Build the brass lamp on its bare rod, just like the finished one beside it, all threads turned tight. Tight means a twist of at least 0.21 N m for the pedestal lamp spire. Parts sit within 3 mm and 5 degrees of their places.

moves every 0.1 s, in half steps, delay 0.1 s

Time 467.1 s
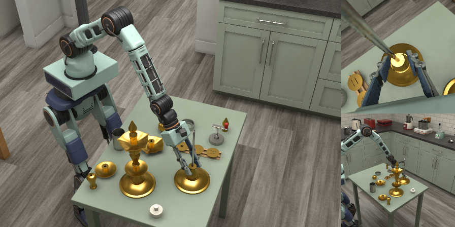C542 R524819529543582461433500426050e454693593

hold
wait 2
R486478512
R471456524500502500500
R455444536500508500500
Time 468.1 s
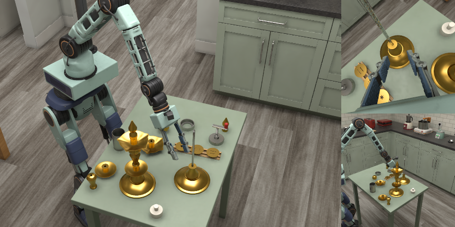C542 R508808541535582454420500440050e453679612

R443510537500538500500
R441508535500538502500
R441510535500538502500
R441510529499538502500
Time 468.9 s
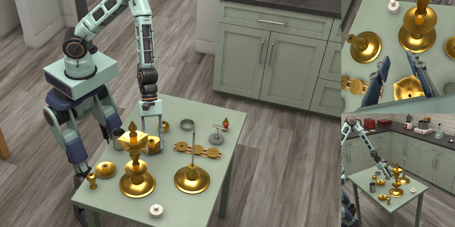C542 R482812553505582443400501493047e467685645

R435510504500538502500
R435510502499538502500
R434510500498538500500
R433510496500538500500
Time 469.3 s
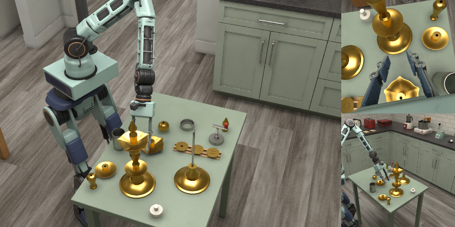C542 R468814554488582444402501521047e473693654

R433512494500538502500
R434512492500536502500
R434510490500536500500
R431508488500536500500
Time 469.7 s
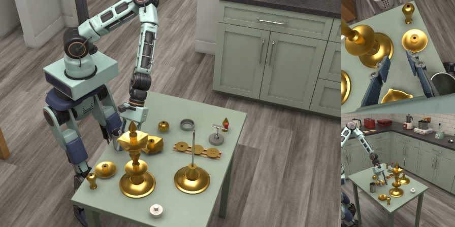C542 R453816552473582449412500548047e479702653

R435510487500536500500
R448508488500530502500
R461506491500522502500
R478502495
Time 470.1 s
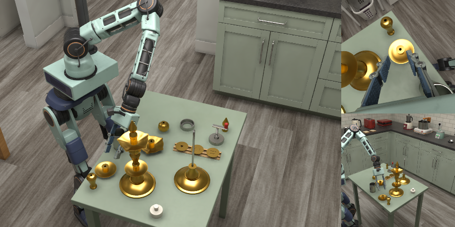C542 R441818550462582457425500566047e482708649

R494500500500504500500
hold
hold
R492518494
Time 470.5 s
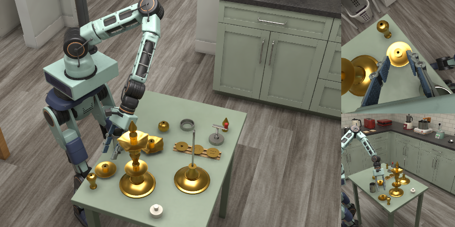C542 R440818550461582458426500568047e483709648

R484536487
R479544481
R478544479
R483538480
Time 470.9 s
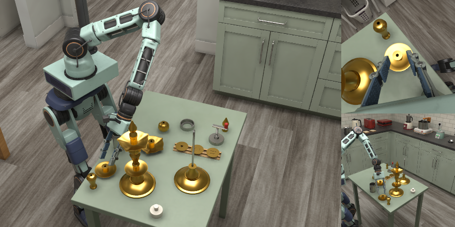C542 R436827546461582458426500568047e484712638

R486530485
R492516494
hold
hold
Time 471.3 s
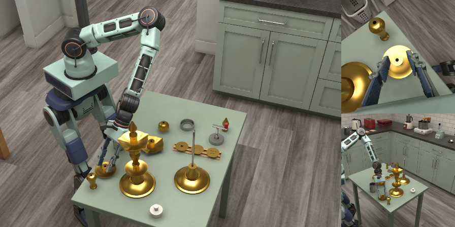C542 R434831544461582458426500567047e484713632

R500500500500500500460
R500500500500500500460
R500500500500500500460
R500500500500500500463
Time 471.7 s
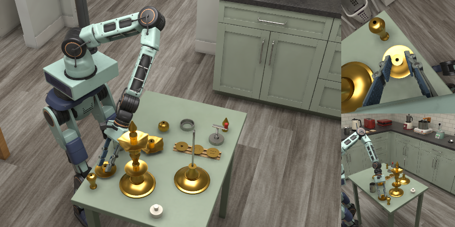C542 R434831544461582458426500567026e484713632

hold
hold
hold
hold
R500476500500498500500
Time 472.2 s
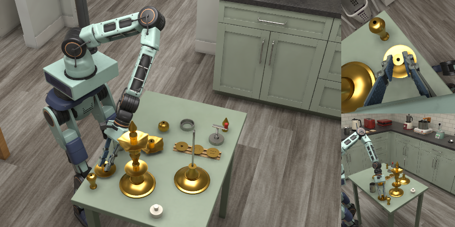C542 R434831544461582458426500567026e484713632

R505448503500496500500
R521428511500490500500
R538422521500482500500
R555422532500474500500e473454591
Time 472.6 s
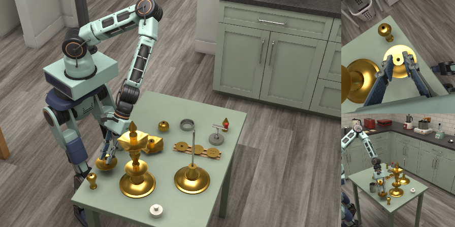C542 R439817546465582455421500561026e480702642

R567424537498468500500e465454599
R572426542499466502500
R572428540500464502500
R572426540500464500500
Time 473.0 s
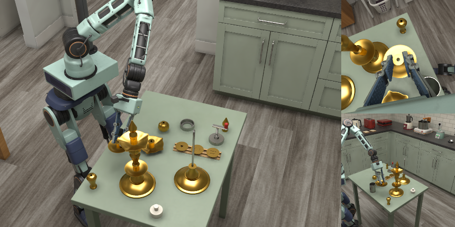C542 R454800555478582447408500539026e470691663

R571426538500464500500
R574426533500464500500
R577428526498464500500
R576430516498462500500
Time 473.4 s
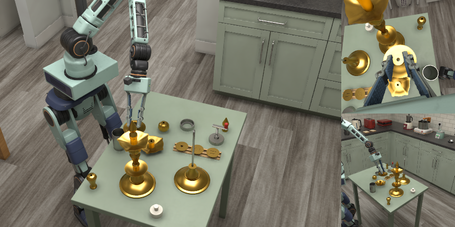C542 R470784563493582443401500512026e456682676

R576432506500462500500
R575434494500462500500
R574438483500462498500
R576440473500462498500
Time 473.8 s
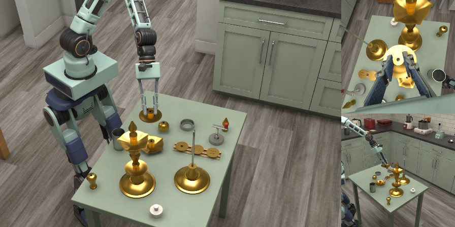C542 R486770562509582444401500483026e445673672

R575444461500462498500
R574448451500462500500
R574450440500462498500
R571452431500462498500e493484405
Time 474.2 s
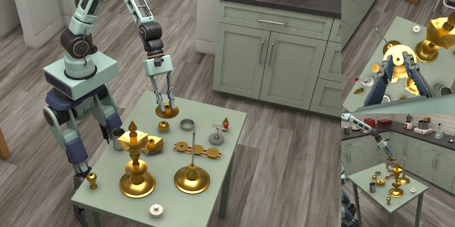C542 R503758552525582449410499456026e441665654

R570454425500462498500e503496406
R570458425500464498500e512504408
R566460426499466496500e519514413
R552468437499470496500
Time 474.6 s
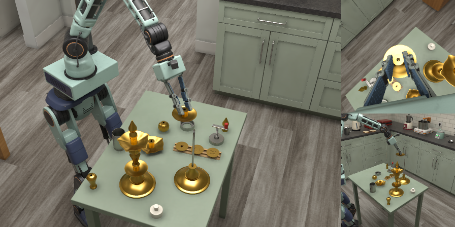C542 R518749535537582457425499433026e444667635

R538476455500478498500
R521488478500488498500
hold
hold
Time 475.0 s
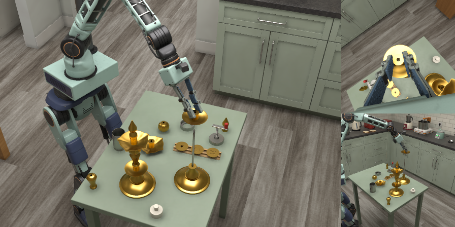C542 R523746529543582462433500426026e446669627

hold
R500522500
R500546500
R499556502
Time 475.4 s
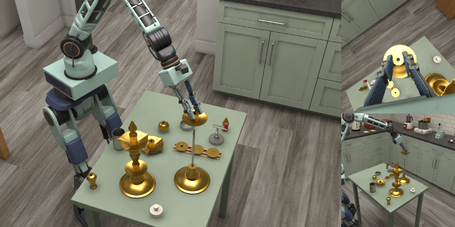C542 R523751529543582462433500426026e447669627

R497554503
R499542502
R500530500
R498520500
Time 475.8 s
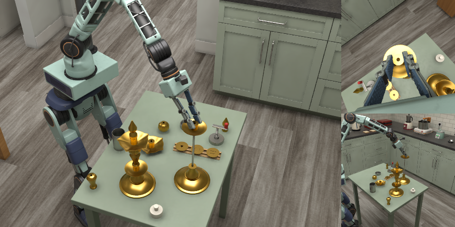C542 R523760529543582462433500426026e448671625

R498514500
hold
R500500500
hold
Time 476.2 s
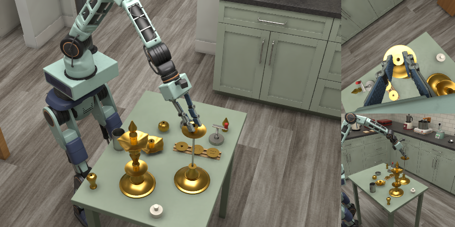C542 R523762530543582462433500426026e449671624

hold
R500526500
R500556500
R500582498
R498596499e523526467
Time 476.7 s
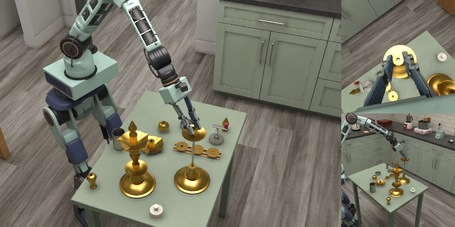C542 R523771530543582462433500426026e451674621

R498606499e522530457
R498606499e513532443
R498602499e502534434
R498596499e494534427
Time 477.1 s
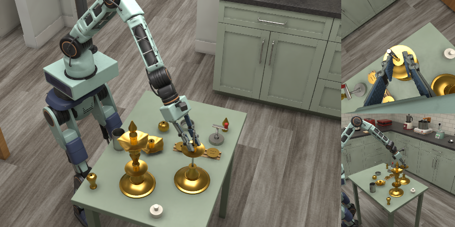C542 R523793530543582462433500426026e454681609

R498572500500500500500e488528435
R498546500e485520450
R498528500
R498520499
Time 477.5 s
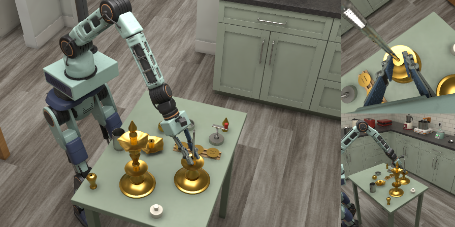C542 R523808530543582461433500426026e452686598

R498510499
hold
hold
R500500500500500500500
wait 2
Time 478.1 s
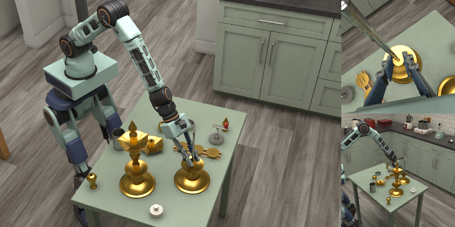C542 R523809529543581461433500426026e451686596

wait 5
R500500500500500500517
hold
hold
hold
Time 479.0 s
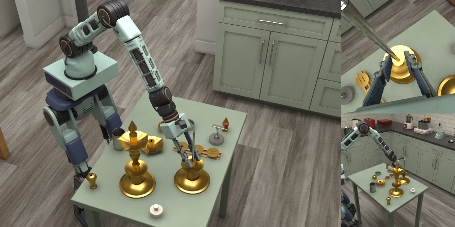C542 R523809529543582461433500426043e451686596

hold
hold
R488480509
R472460521502502501500
R458440537500504500500
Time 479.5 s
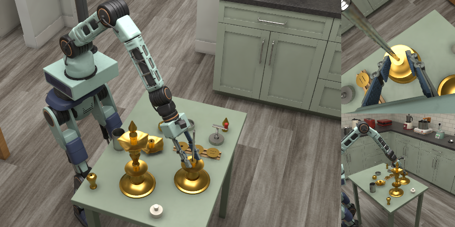C542 R521806531543582461433500426043e449682600

R451438549500508500503
R434450556500518500500
R425468564500526502505
R415484556500532502500
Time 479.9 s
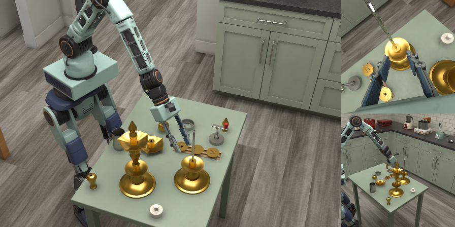C542 R509794542539581457426500433048e441670615

R408492544500534502500
R394506522502536501500
R394518506500536502504
R393528492500536502500
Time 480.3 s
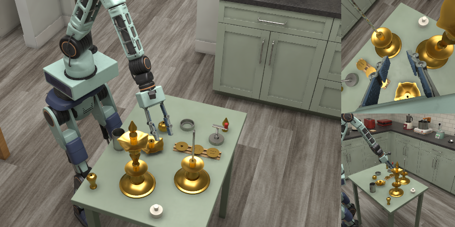C542 R489793550527582449411501453050e435664622

R395530483500534502500
R397532476500532502500
R402532471500530500505
R403532468500530500500
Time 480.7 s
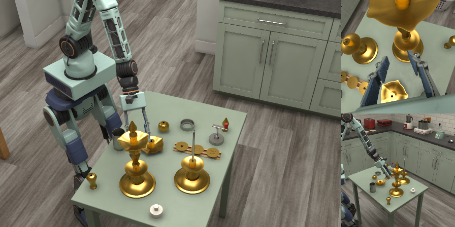C542 R466799545514582444403500477054e432665616

R403534468500530502500
R403534468500530502500
R403534468500530500504
R403532467500532500500
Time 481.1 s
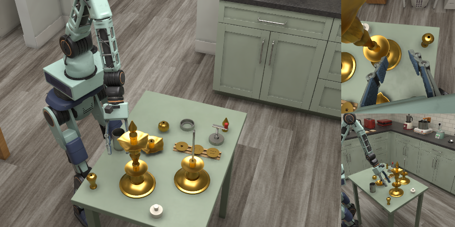C542 R445806538501582443400500499059e430668606

R410530469500530502500e490522451
R426526475500524502500e487520458
R444520483500516500500e492516469
R473508490498508500500e498508484
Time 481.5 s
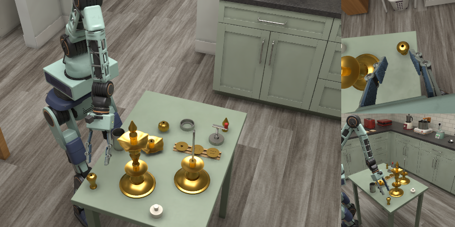C542 R427813532489582444402500519062e428672597

R493502496
hold
hold
R499516488
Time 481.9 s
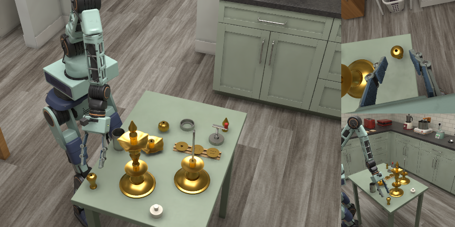C542 R425813531488582444402500521062e428673596

R496532476
R495542470
R495544470
R494540475
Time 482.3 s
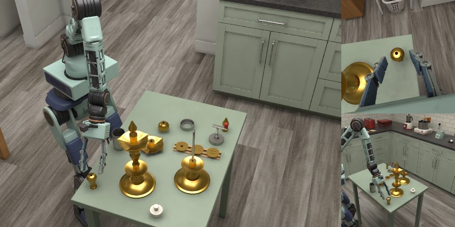C542 R424821526488582444402500521062e429680587

R495530479
R497514488
R500504498
hold
